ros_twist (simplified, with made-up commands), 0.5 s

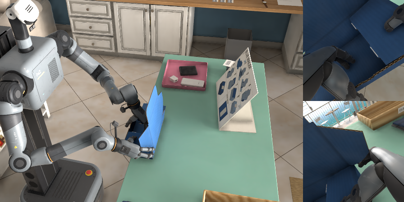R 603 -92 864, 30 79 -53, 88 -44 -17, 93, tips 17 -8 123, 28 99 125, 6 105 124, -13 41 67. L 525 51 816, -34 -5 -94, -94 -4 34, 84, tips 16 4 124, 28 -100 125, 6 -94 125, -14 -43 57. Base. Camera 912 -1077 1985, -20 74 -64, 97 25 -2

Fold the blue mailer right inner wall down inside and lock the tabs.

right_twist: {linear: {x: 0.000, y: 0.000, z: 0.000}, angular: {x: 0.00, y: 0.00, z: 0.00}}
right_gripper: {position: 0.079}
right_thumb: {thumb_x: 0.000, thumb_y: -0.003, thumb_z: -0.001}
right_index: {index_x: 0.000, index_y: 0.000, index_z: 0.000}
right_middle: {middle_x: 0.000, middle_y: 0.000, middle_z: 0.000}
right_ring: {ring_x: 0.000, ring_y: 0.000, ring_z: 0.000}
left_twist: {linear: {x: 0.000, y: 0.000, z: 0.000}, angular: {x: 0.00, y: 0.00, z: 0.00}}
left_gripper: {position: 0.070}
left_thumb: {thumb_x: 0.001, thumb_y: -0.008, thumb_z: 0.001}
left_index: {index_x: 0.000, index_y: 0.005, index_z: 0.002}
left_middle: {middle_x: 0.000, middle_y: 0.003, middle_z: 0.000}
left_ring: {ring_x: 0.000, ring_y: 0.003, ring_z: 0.004}
cmd_vel: {linear: {x: 0.000, y: 0.000}, angular: {z: 0.000}}
